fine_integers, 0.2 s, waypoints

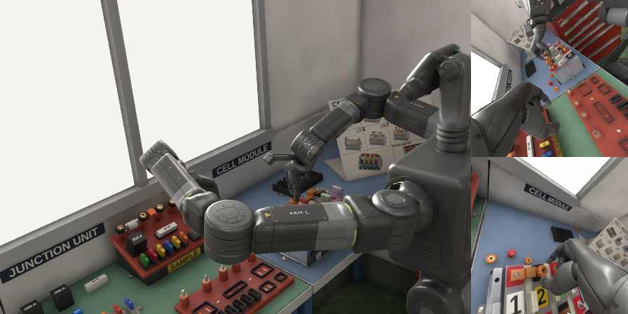R 441 31 996, 0 0 -100, 82 -57 0, 17, tips 15 24 124, 16 69 126, 6 44 70, -10 41 64, -22 39 58. L 486 332 1054, 0 0 -100, -1 100 0, 24, tips 15 -19 124, 15 -74 126, 6 -43 74, -10 -40 66, -22 -39 59. Base. Camera -412 1020 1724, 68 -61 -41, -69 -72 -8
44142,3142,99576,27814,14577,-53,1734,1495,2431,12401,1551,6942,12555,643,4388,7049,-1018,4063,6376,-2158,3938,5764,48630,33237,105440,86,-31386,-46,2419,1512,-1935,12437,1482,-7393,12556,642,-4314,7365,-980,-4022,6607,-2157,-3922,5906,0,0,0

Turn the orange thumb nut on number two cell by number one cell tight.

44223,3194,99566,27811,14576,-51,1736,1504,2412,12402,1546,6922,12551,643,4386,7255,-1006,4058,6504,-2084,3904,5900,48713,33247,105465,95,-31396,-39,2464,1533,-1849,12459,1476,-7382,12557,638,-4328,7334,-982,-4033,6614,-2140,-3919,5909,-10,3,0
